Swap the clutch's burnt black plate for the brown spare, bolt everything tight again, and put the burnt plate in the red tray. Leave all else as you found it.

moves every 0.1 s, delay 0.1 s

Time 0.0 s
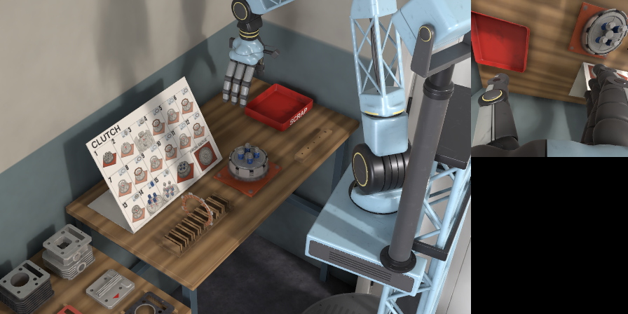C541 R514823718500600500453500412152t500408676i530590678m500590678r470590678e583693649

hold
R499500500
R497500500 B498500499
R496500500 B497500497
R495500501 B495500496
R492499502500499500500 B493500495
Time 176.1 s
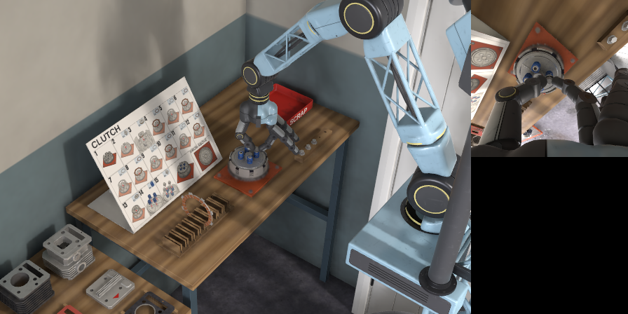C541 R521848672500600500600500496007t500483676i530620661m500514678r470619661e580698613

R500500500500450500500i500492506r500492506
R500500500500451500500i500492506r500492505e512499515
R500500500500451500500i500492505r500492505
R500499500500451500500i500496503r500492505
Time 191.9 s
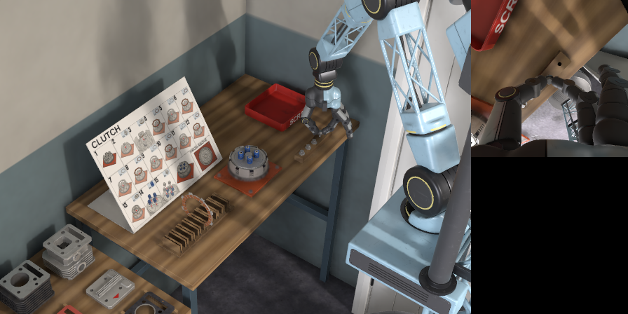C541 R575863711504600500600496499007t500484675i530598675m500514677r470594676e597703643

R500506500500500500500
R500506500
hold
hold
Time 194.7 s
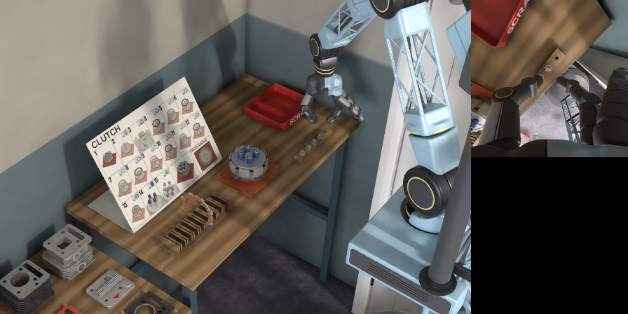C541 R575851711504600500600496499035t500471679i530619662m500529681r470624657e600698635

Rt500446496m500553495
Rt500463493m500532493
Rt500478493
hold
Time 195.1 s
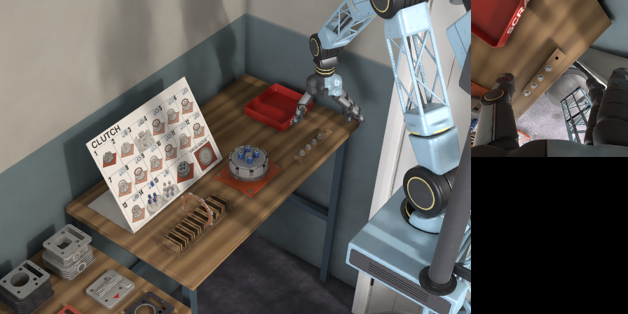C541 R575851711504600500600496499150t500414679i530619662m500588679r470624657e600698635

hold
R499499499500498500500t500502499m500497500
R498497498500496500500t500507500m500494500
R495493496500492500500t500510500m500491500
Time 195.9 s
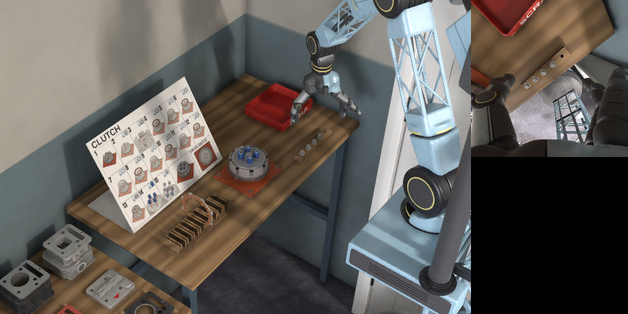C541 R572847709504600501598496517130t500421676i530619662m500575678r470624657e601697632

R485491489499482501500t500507500m500490500
R483494488500482501500t500507500m500489500
R480497485500483500500t500507499m500488500
R478498484500483500500t500508499m500488500
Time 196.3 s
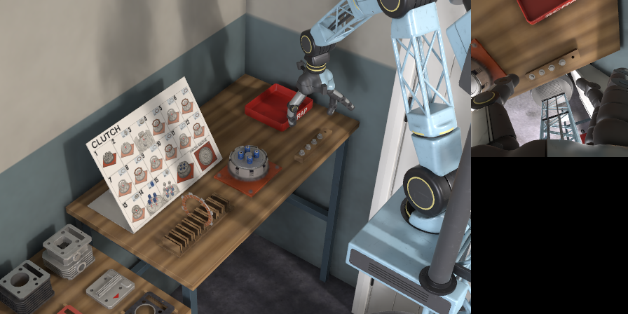C541 R566843704503600502591497542110t500429676i530619662m500562678r470624657e603695629

R477499484499482500500t500508500m500488501
R478500484499482501500t500508500m500488498
R478500483500482501500t500509500m500488493
R478500483500483501500t500509500m500488488
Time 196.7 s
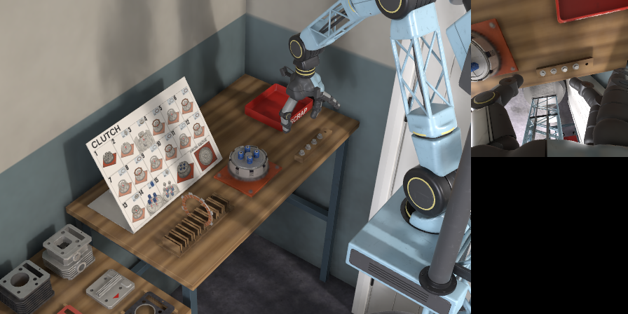C541 R557843698502600501577498563087t500437676i530619662m500548677r470624657e602694627

R477500483500483500500t500510500m500489485
R477500484499483500500t500510500m500490488
R477500484499482500500t500510497m500490493
R478500484499482501500t500510492m500490497
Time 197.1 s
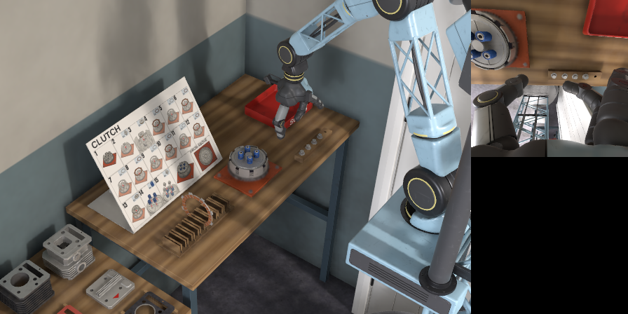C541 R547843691502600502560498580062t500448676i530619662m500533661r470624657e600694626

R478500483499482501500t500511487m500494499
R478500484500483501500t500511484m500495500
R477500483500482500500t500510488e498502502
R477500484499482500500t500509493e498502503
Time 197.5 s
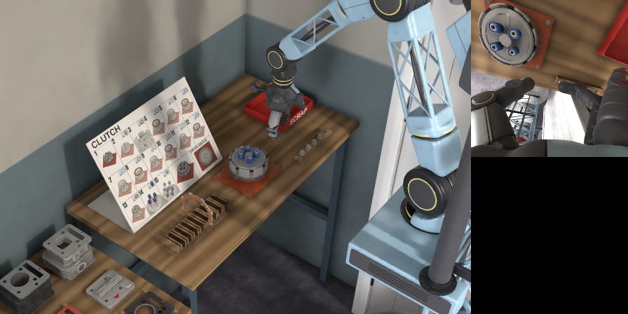C541 R538843684501600502537498593040t500462662i530619662m500525660r470624657e599694625

R478500484499483500500t500507498
R478500484499483501500t500507501
R478500483500482501500t500506501
R480502486500483500500t500503500m500498499
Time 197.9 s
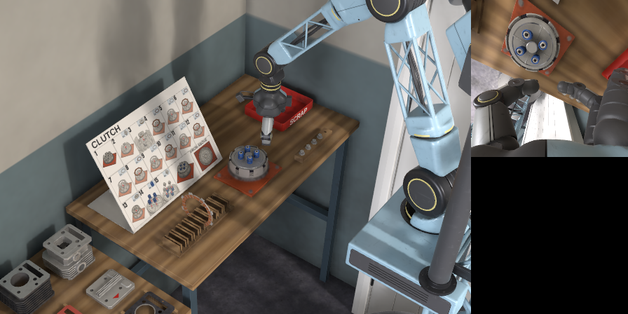C541 R529843678500600501513499599030t500471657i530619662m500524660r470624657e597695626

R481504487499484500500t500505498i500503497m500493497r500496504
R485507490499486500500t500501500i500506495m500499500r500501500
R491509493499489501500t500501499i500505495m500497499r500499501
R495510496500494501500t500500501i500505496m500503502r500501499
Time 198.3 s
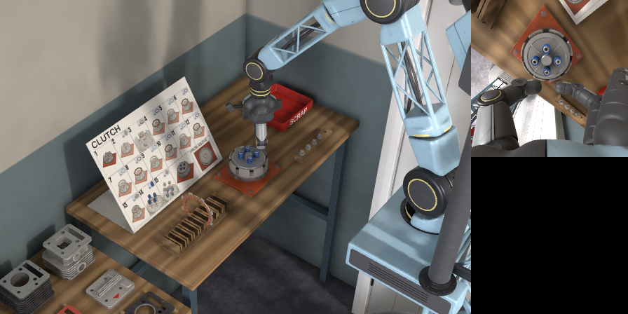C541 R522845673501600500491500600023t500474657i530620662m500521659r470624658e594697627

R498509498500498500500i500504497m500503501r500502498
R499506499
R500503499500500500500
hold
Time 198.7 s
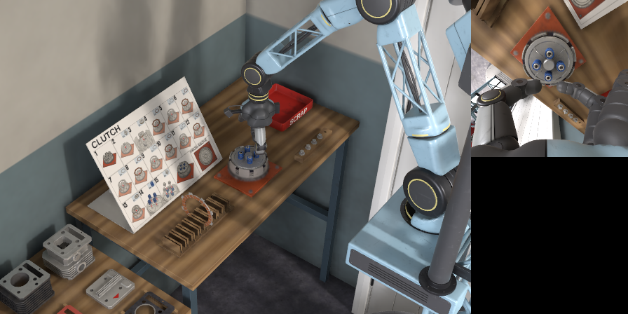C541 R521848672500600500487500599026t500474658i530624657m500523660r470623659e592699629

hold
hold
R500504501
R500509500
R500515500
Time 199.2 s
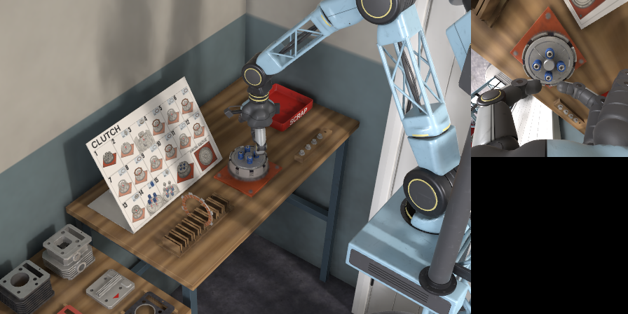C541 R521849672500600500487500599026t500474658i530624658m500524660r470623659e591699629

R501518500
R501516500
R500512500
R500506500
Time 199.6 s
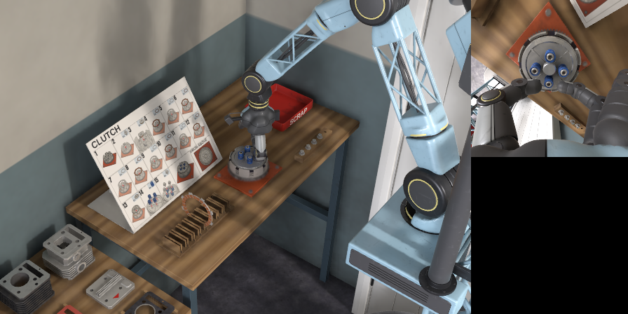C541 R521856672500600500487500599026t500474658i530624658m500524660r470623659e588701632

hold
hold
hold
Rt500504500m500497500r500502498
Rt500506500m500495500
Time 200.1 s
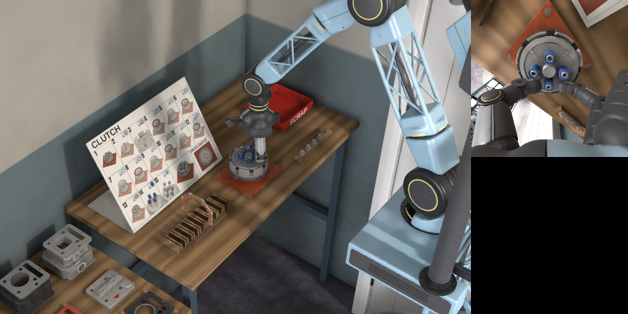C541 R521857672500600500487500599026t500474658i530624658m500524660r470623659e587702632

hold
Rm500495500
Rt500503500m500495500
Rt500497500m500495500
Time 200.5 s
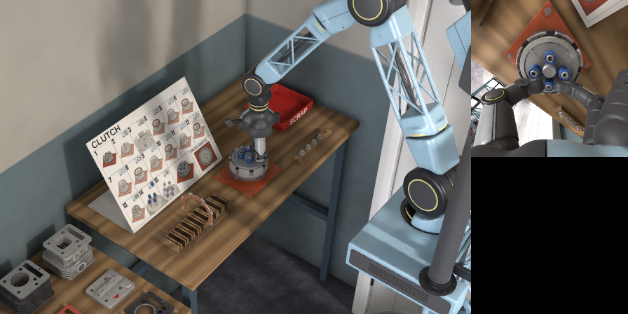C541 R521857672500600500487500599016t500479658i530624658m500519660r470622660e587702632

Rt500499500m500499500
Rt500501499i500499500m500497498r500501499
Rt500504498i500495504m500496497r500497502
Ri500491507m500495497r500493506
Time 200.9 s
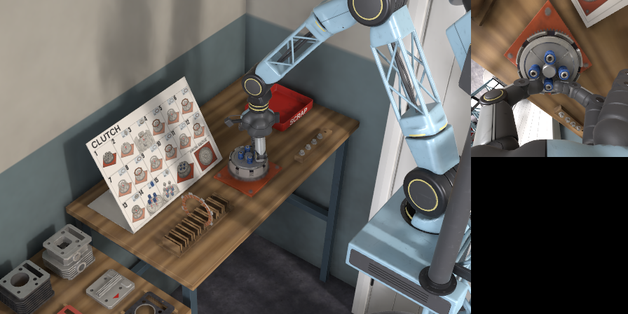C541 R521857672500600500487500599015t500478658i530623658m500516660r470622660e587702632

R500499500t500505498i500492506m500494498r500492506
R500497500i500495504r500494504
R500494500i500498501r500495503
R500490500m500494497r500493504
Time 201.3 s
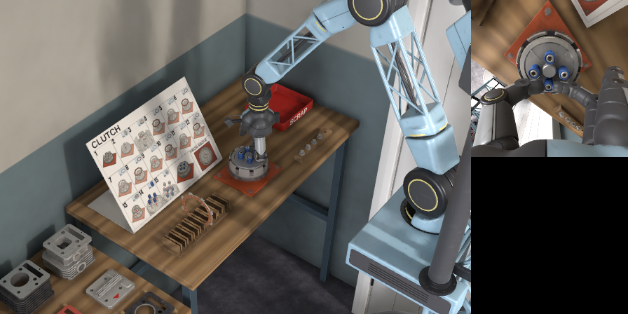C541 R521857672500600500487500599013t500480657i530609670m500516660r470612667e588702632

R500487500i500500499r500492505
R500484500i500502499r500492505
R501484501r500493504
R502484503500499500500
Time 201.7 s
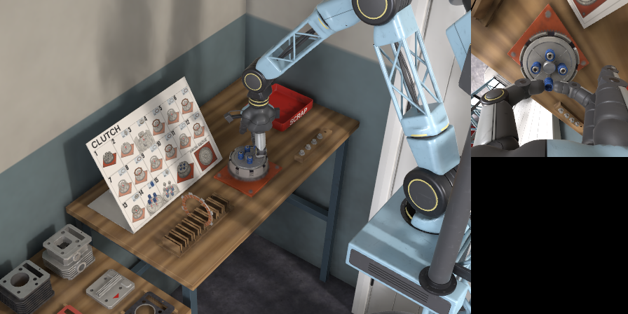C541 R521852672500600500487500599013t500480657i530604673m500516660r470604672e590700630

R505486509500496500500
R510488519501491500500r500497501
R518493531501485500500
R524498543502479501500e519503521
